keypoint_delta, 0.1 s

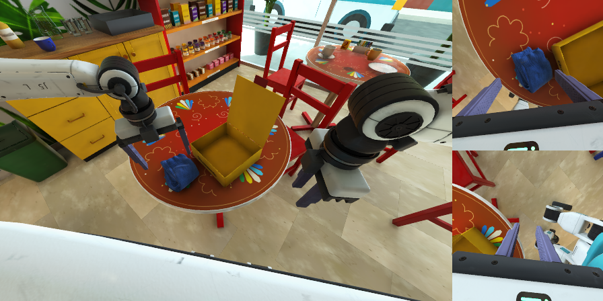R 188 367 152, -1 100 0, -8 0 -100, 40. L -192 396 286, 3 100 2, 91 -3 41, 128. Base. Head 9 52. Camera 1253, 0 78 62, 100 0 0

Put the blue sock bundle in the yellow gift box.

L509514492481505518504495475 B500500500 E499500
